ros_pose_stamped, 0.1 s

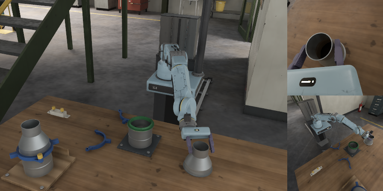R 886 325 84, 83 37 -42, 40 -92 -1, 71. Camera 1678 415 706, -83 -30 -46, -35 93 3
pose: {position: {x: 0.8858, y: 0.3248, z: 0.0840}, orientation: {x: -0.826, y: -0.172, z: -0.524, w: 0.113}}
gripper: {position: 0.0715}

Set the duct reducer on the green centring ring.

pose: {position: {x: 0.8857, y: 0.3271, z: 0.0830}, orientation: {x: -0.826, y: -0.172, z: -0.524, w: 0.113}}
gripper: {position: 0.0319}
